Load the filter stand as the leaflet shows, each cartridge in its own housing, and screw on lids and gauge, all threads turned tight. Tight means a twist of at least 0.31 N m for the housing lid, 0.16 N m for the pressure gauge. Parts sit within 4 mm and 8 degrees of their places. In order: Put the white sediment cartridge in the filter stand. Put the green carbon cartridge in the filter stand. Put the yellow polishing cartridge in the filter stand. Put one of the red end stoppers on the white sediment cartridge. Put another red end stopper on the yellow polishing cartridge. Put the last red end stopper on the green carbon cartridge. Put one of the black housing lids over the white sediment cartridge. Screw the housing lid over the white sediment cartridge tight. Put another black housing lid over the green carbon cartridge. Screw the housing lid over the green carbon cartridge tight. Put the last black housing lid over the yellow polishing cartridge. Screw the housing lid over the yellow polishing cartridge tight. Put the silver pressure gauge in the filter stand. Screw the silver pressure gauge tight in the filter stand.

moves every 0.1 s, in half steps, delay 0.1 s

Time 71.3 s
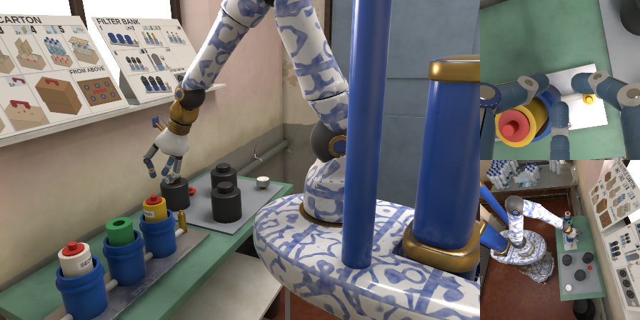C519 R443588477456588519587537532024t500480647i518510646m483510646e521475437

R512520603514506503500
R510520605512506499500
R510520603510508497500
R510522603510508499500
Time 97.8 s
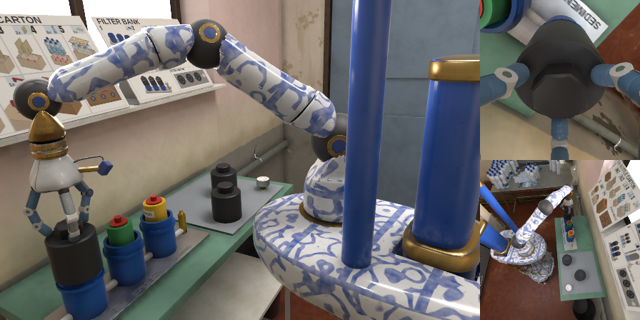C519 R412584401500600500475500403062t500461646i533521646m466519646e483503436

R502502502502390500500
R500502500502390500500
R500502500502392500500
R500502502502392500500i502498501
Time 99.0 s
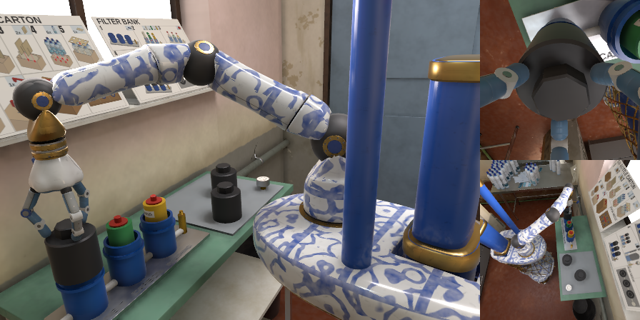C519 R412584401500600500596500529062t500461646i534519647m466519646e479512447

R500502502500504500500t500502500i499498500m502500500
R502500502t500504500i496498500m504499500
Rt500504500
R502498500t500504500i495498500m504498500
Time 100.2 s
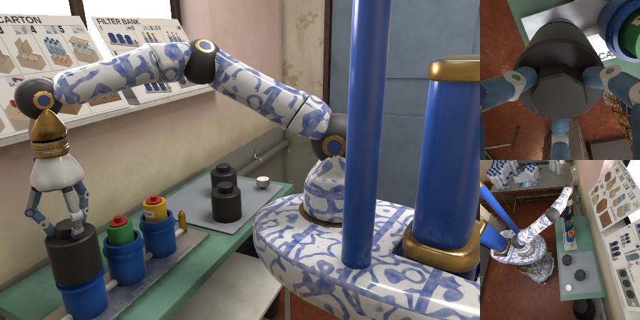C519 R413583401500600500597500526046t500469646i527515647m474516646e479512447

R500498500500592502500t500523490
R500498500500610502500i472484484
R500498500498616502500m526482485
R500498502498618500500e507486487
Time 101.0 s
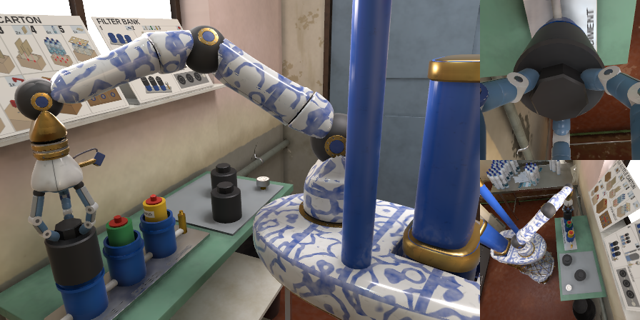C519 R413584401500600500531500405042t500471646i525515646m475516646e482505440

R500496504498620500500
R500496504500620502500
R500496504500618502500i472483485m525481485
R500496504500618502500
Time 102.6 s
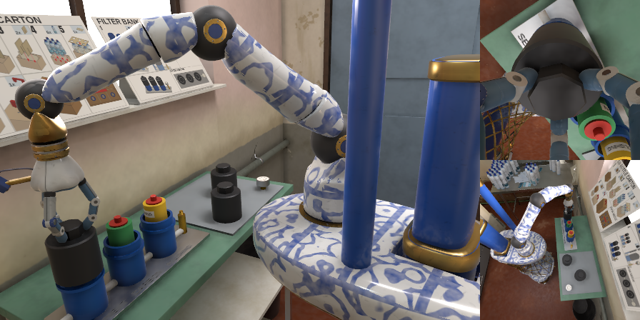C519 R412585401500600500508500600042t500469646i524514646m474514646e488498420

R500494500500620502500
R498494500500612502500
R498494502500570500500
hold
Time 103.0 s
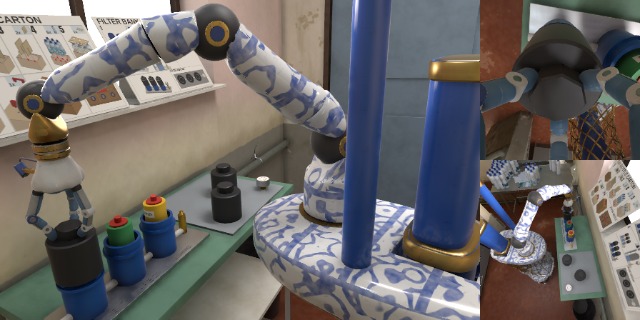C519 R413585401500600500581500558042t500470646i524515646m474514646e489498414

Ri476482485m527482484
R498494502500500502500
hold
hold
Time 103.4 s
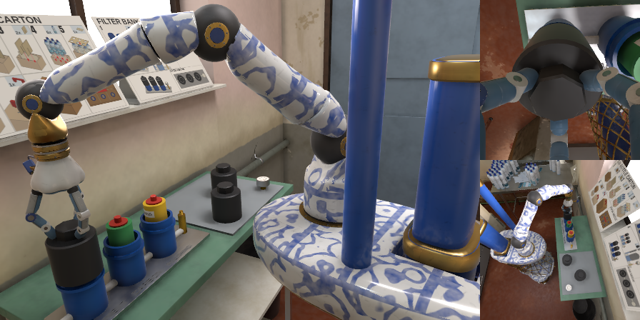C519 R413585401500600500588500548042t500470646i524515646m474514646e489498414

R498494500t500518493i481486490m521486490
R498494500500500500500t500506498i493495497m508495497
R498496500t500499500i501500500m499500500
R500498498t500499500i501500500m499500500
Rt500498500i501500500m499500500
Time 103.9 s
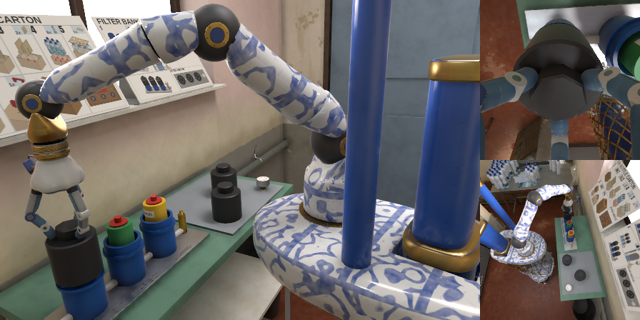C519 R412585401500600500588500548046t500469646i525516647m472516646e489498414

R502500498t500498500i501500500m499500500
Rt500494500i506503500m495502500
R502500498500494500500i509504500m494503500
R502500500500470500500t500496500i507503500m496503500
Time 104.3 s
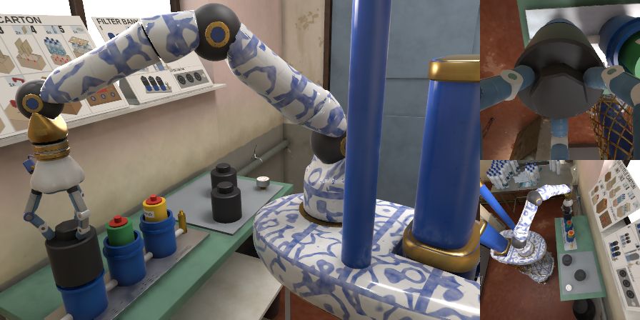C519 R413585401500600500587500548054t500464646i529518647m469517647e489498413

R500500502502442500500i503501500
R500500500502414500500
R500500500502394498500e494500528
R502500500500386498500
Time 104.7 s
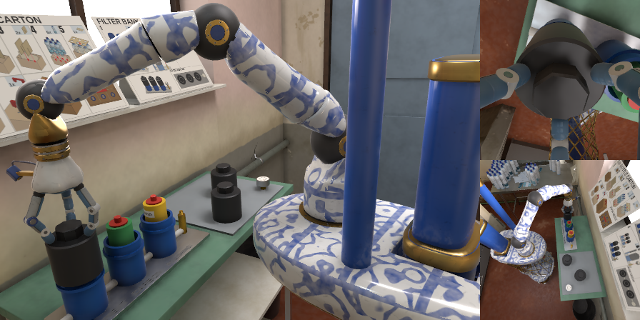C519 R413585401500600500554500584062t500462646i534520647m466519647e489498415

R500500500500384500500
R500500500500382500500
R500500500502382498500
R500500500502382498500
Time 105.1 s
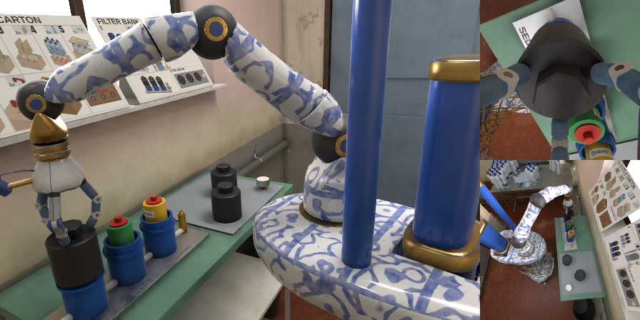C519 R413585401500600500470500595062t500462646i534520647m466519647e488498421

R502500500500384500500
R502500500500384498500
R500500500502382498500
R500500500502382498500
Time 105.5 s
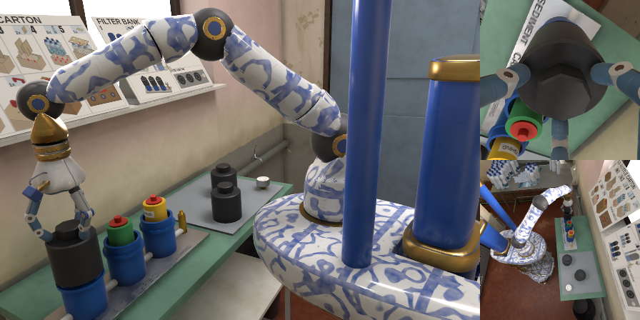C519 R413585401500600500407500538062t500462646i534520647m466519647e487498426

R502500500500384498500
R502500500500384498500
R500500500500382500500e492512529
R500502500502382500500
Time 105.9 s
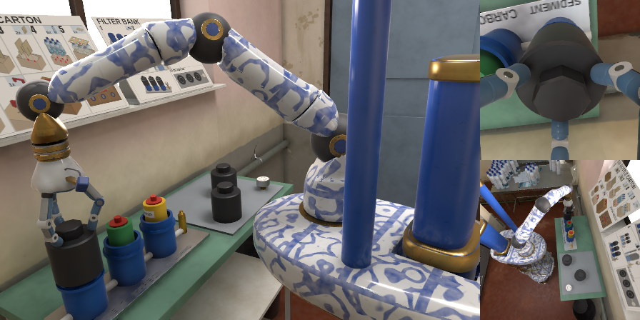C519 R413585401500600500412500453061t500462646i534520647m466519647e485500431

R500502500502384500500
R502502498502384498500i501498500
R502502500502384498500
R502502500502384498500
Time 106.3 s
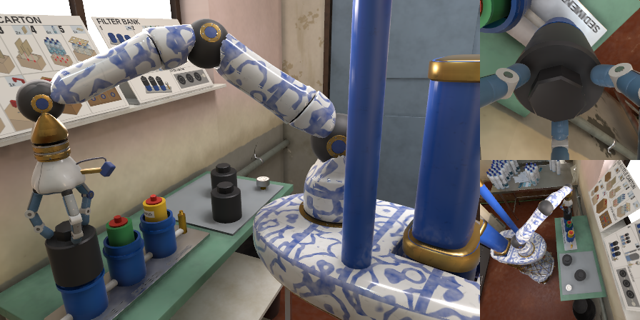C519 R413585401500600500480500402061t500462646i533520646m466519647e484503437

R500502500502382500500
R500502500502382500500i502499500e490520527
R502502500502384498500
R500502500500384500500
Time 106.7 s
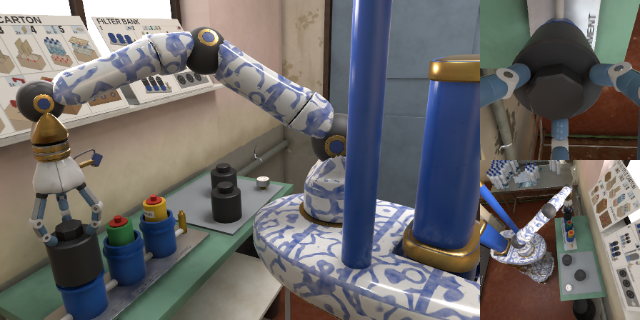C519 R413585401500600500562500422061t500462646i534519646m466519646e482506441

R500502498500390500500
R502502500502430500500i500501500
hold
R502502500500496500500
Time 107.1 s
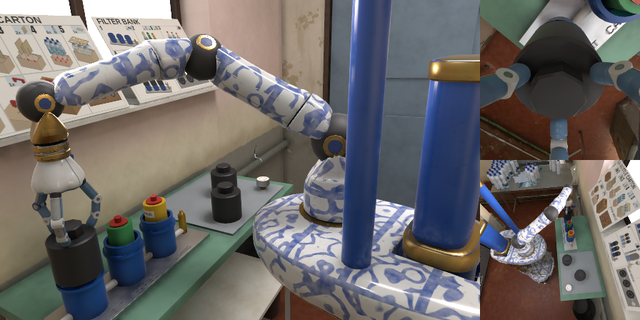C519 R413585401500600500596500474062t500462646i534519646m465518646e480509445

Rm501502500
Rm501503500
Rt500502500i498499500m503501500
R500500500500504500500t500504500i496498500m504499500
R498498500t500504500
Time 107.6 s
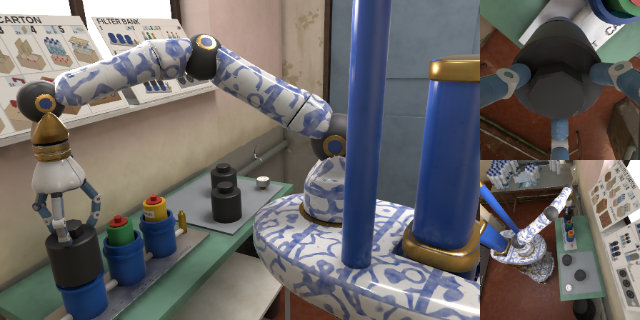C519 R413585401500600500597500475060t500463646i534519646m467519646e480509445

R496498500t500504500i496498500m504498500
R498498500500500500500t500504500i496498500m503498500
R500498500t500504500m503498500
Rt500504500i497498500m503498500
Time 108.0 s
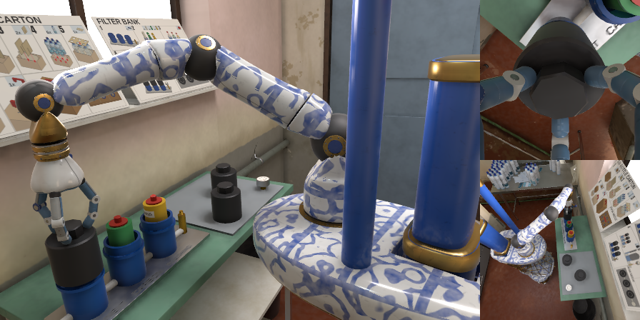C519 R413584401500600500596500474049t500468646i528516646m472517646e480510445

Rt500499500i497498500m503498500
Ri501501500m503498500
Rm503498500
R500498500500506500500t500506499i494497499m505497499
R500498500500534500500t500515495i482490493m516491493
R500500500500564500500t500523491i473484486m526485486
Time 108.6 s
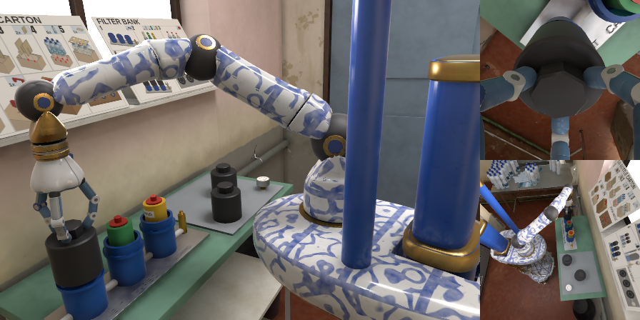C519 R413584401500600500595500469045t500468646i527516646m475515646e480509445

R500500500500590500500t500524490i471484485m527483484
R500498502500608500500
R502498502500616502500m525483485
R502498502498616502500i473484486e507484485
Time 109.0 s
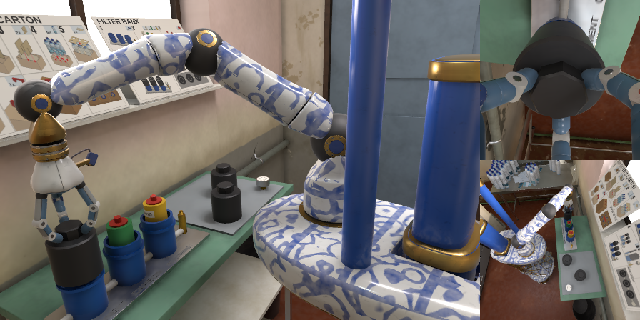C519 R412585401500600500553500415042t500470646i525515646m477515646e481507441

R502498502498616500500m526482485
R502498502498616500500
R504498500500616500500
R504496500498618500500
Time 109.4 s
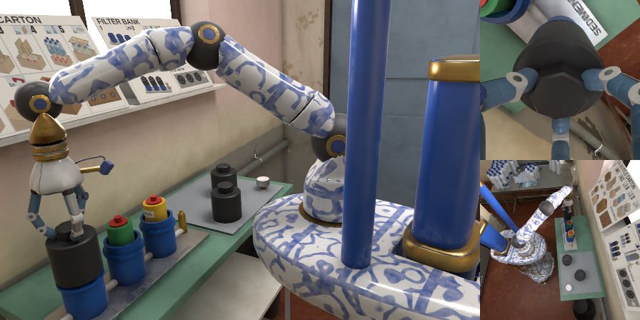C519 R412585401500600500469500405042t500470646i525515646m476515646e483503437

R504496500498618502500
R504496500500616502500
R504496500498616500500
R504496498498616500500
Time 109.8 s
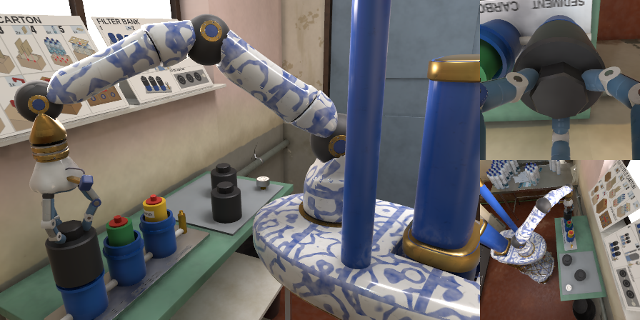C519 R412585401500600500407500462042t500470646i525516646m476515646e485501432

R504496498500616502500e507490483
R504496498500616502500
R504496498498616502500
R504496498498616502500i473483485m526480484
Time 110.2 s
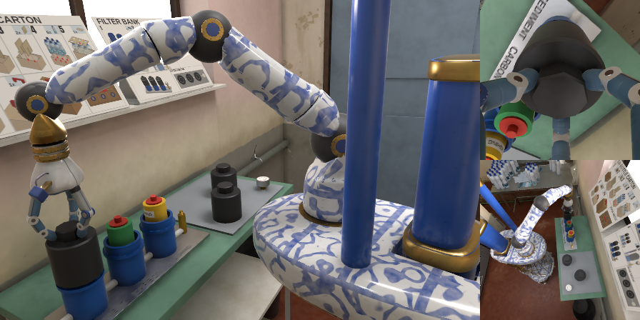C519 R412585401500600500411500546042t500470646i525516646m476515646e486499428

R502496496498616502500
R502496496498616502500
R502496496500616502500
R502496496500616500500
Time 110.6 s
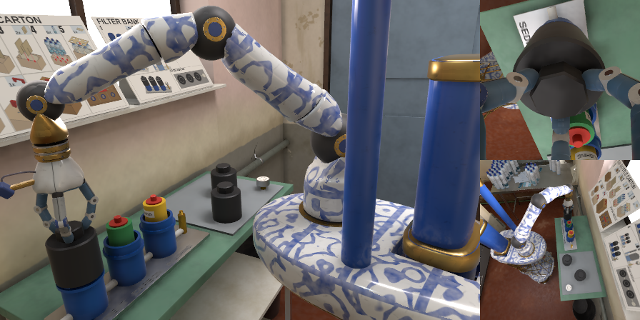C519 R413585401500600500478500598042t500470646i525516646m476515646e487498423

R502496496498616502500
R502496498498616502500
R500494498500616502500
R500494498500608500500
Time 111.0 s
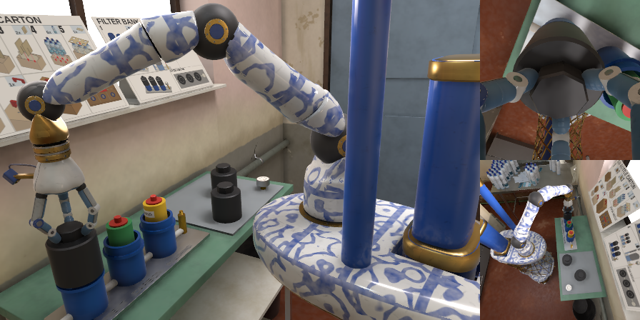C519 R413586401500600499560500580042t500470646i525515646m476515646e489497417

R500494498500568502500
R500494498500526502500
hold
hold
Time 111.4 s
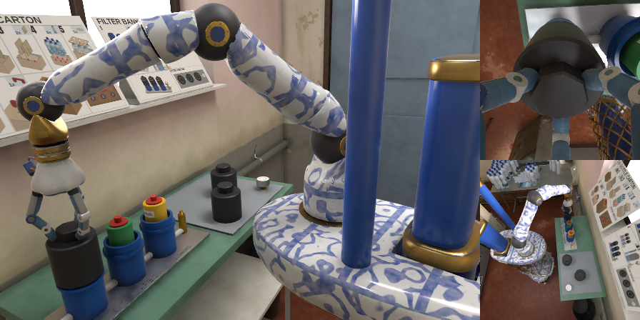C519 R413586401500600500588500548042t500470646i525516646m476515646e489498414

R500496500500500500500t500517493i479487489m520485489
Rt500506498i492495497m507494497
Rt500499500i501500500m499500500
R500498500t500499500i501501500m499500500
Rt500499500i501501500m499501500
Rt500498500i501501500m499501500
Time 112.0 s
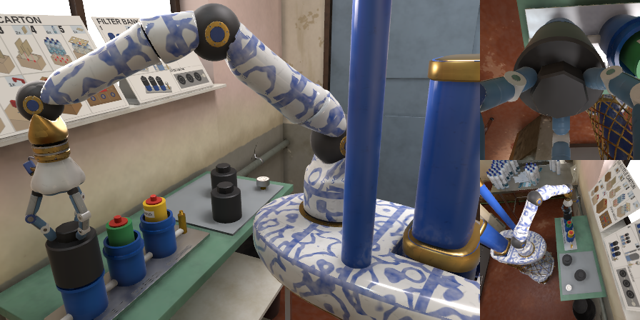C519 R413586401500600500588500548047t500468646i527517646m474517646e489498414

Rt500494500i505502500m494503500
R500502500500494500500t500494500i506502500m492503500
R500502500500472500500
R502500500502444500500
R502500500502414500500m499500500
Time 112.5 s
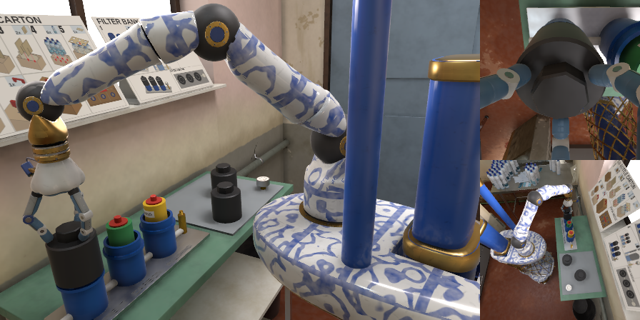C519 R413586401500600500583500556060t500462646i533519647m467520646e489498414

R500500500502394500500
R500500500500386498500
R500498500500384498500
R500498502502382500500
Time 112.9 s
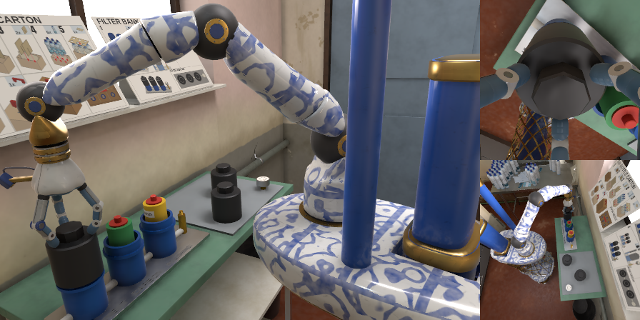C519 R413586401500600500524500597061t500461646i533520647m466520646e488498418

R500500502502382500500e493504532
R500500500500382498500
R500500500500384498500
R500500500502384498500
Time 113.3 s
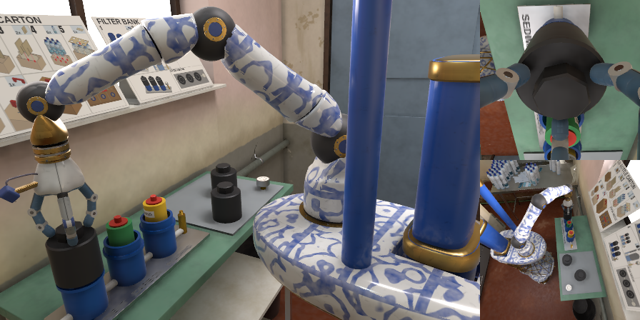C519 R413586401500600500440500580061t500461646i533520647m466520646e487498424

R500500500502382498500
R500500502500382498500
R500500500500384500500
R500500500500384500500
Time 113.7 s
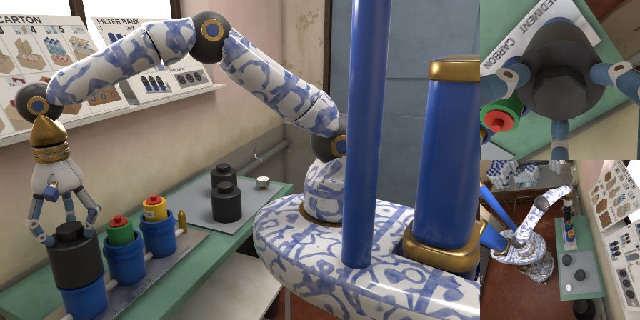C519 R413586401500600500400500505061t500461646i533520647m466520646e485500429

R500500500502384498500
R500500500502384498500
R502502500502382500500
R500502500500382500500e492514529
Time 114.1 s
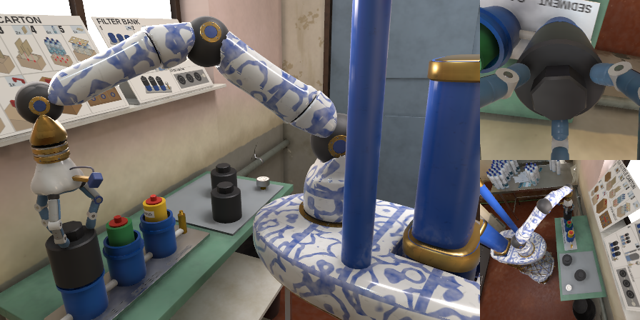C519 R413586401500600500431500427061t500461646i533520647m466520646e484502434

R500500500500384498500
R500502502502384498500
R500500500502384500500
R502500500502382500500
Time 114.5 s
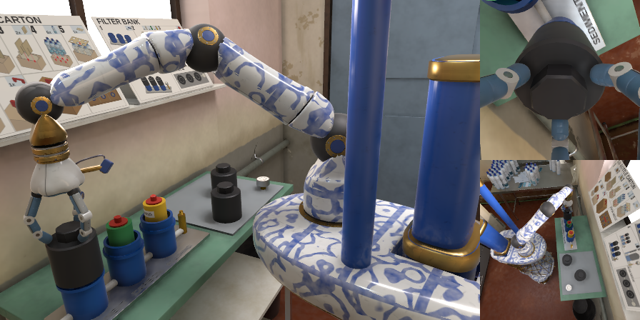C519 R412586401500600500512500401061t500461646i533520646m466520646e482505439

R500502500502382500500i502499500
R500502500500382500500e490520523
R500502500500392500500
R500502500502432500500
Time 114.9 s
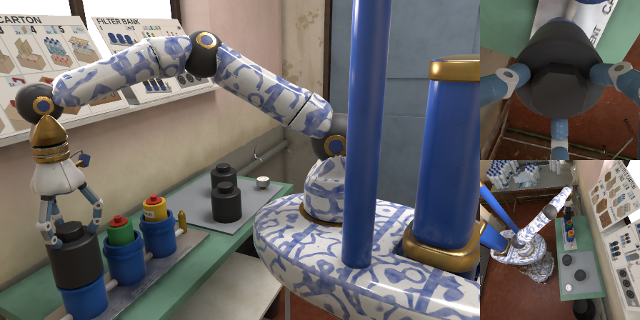C519 R413586401500600500584500446061t500461646i534519646m466519646e480508444

R502502500502476500500i501500501
R502502500500496500500
Ri500501500
Ri500501500m500502500
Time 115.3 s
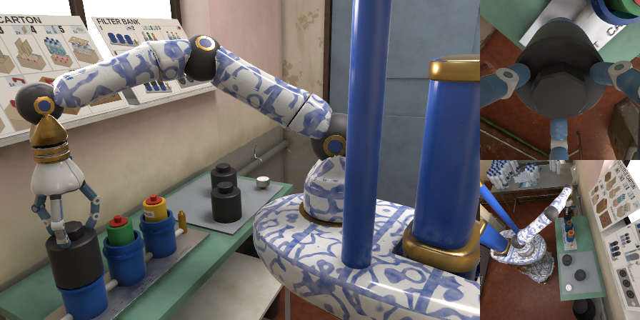C519 R413585401500600500597500475061t500461646i534519646m466519646e480510445

Rt500502500i498499500m502500500
R500500500500504500500t500504500i496498500m504498500
R500498500t500504500
Rt500504500i496498500m504498500
R500496500500500500500t500504500i496498500m504498500
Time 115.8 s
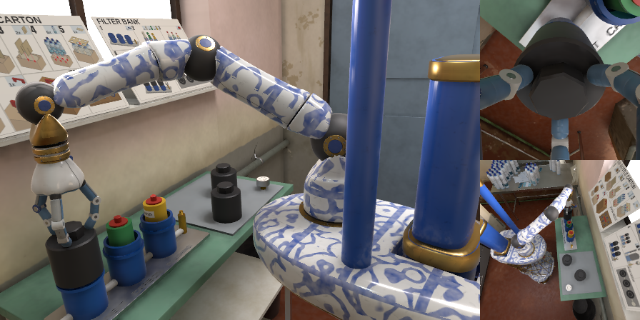C519 R413585401500600500596500473055t500465646i531518646m469518646e480510445

Rt500504500i496498500m504498500
Rt500504500i496498500m504498500
Rt500499500i501500500m504498500
Rt500503499i495497499m504497499
Rt500513496i484490494m515491494
R500500500500506500500t500522491i473485486m524486487
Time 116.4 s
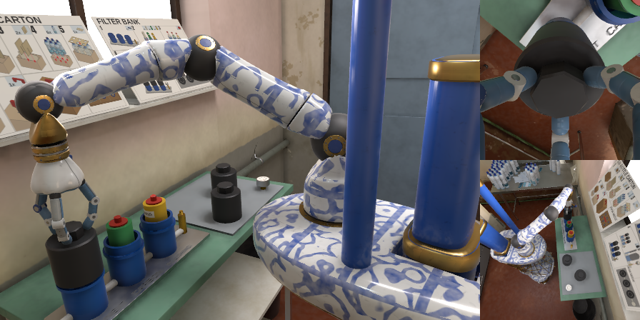C519 R413585401500600500596500474047t500468646i528516647m474515647e480510445

R500500500500534500500t500524490i471483484m527484485
R500498500500564500500
R502498500500590502500e507488491
R502498500500608502500
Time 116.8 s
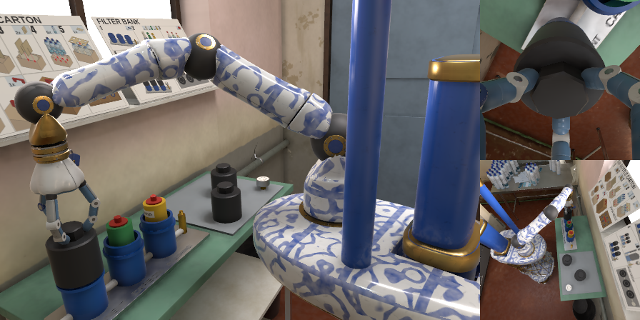C519 R412585401500600500587500451042t500470646i526515646m476515646e480509443

R502498500498616500500
R502498500498616500500
R502498500498616500500
R502498500498618502500
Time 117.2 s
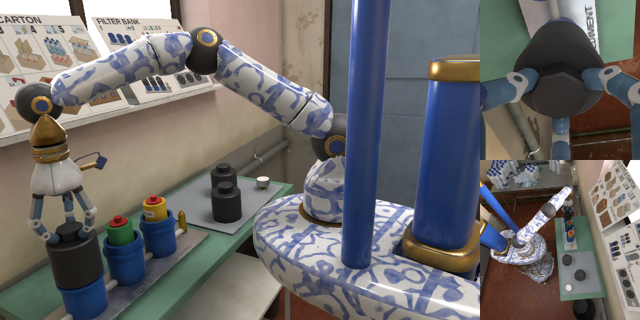C519 R412585401500600500523500403042t500470646i525515646m476515646e482506440

R502498500500618502500
R504496500500616500500
R504496500498616500500i473483485m526482485
R504496500498616502500
